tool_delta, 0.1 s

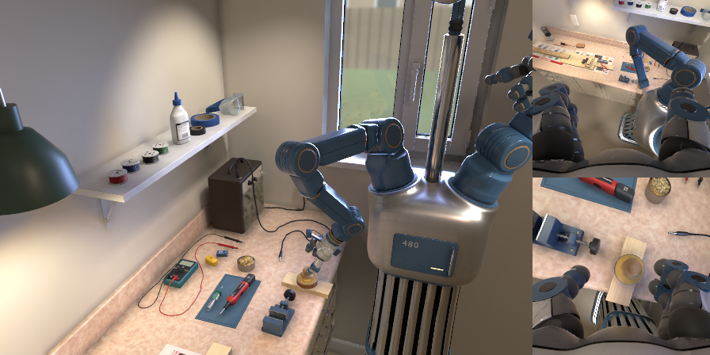R 133 851 1162, -54 81 20, 18 -12 98, 75, tips 0 -50 116, 15 48 118, -15 48 117. L 524 213 902, -83 55 12, 9 -9 99, 115, tips 0 72 116, 15 -71 117, -15 -71 117. Camera 1001, -1 42 91, 100 3 0

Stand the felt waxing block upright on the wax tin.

R509479484500500500505t500497500i500503500m500503500 L500500500
